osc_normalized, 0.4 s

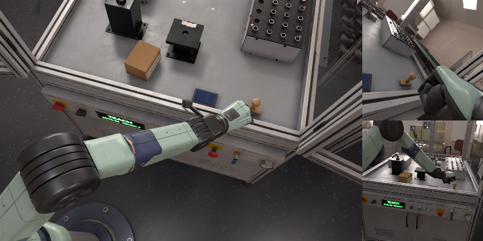R 586 -508 856, 30 -34 -89, 72 -53 44, 0, tips 21 44 80, 17 47 124, 6 43 75, -10 40 66, -22 39 60. Camera 167 -399 1683, 39 8 -92, 28 -96 3

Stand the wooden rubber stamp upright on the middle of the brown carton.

[0.336, -0.195, 0.068, 0.262, 0.142, -0.200, 1.00, 0.000, 0.000, 0.000, 0.000, 0.000, 0.000, 0.000, 0.000, 0.000, 0.000, 0.000, 0.000, 0.000, 0.000, 0.000]
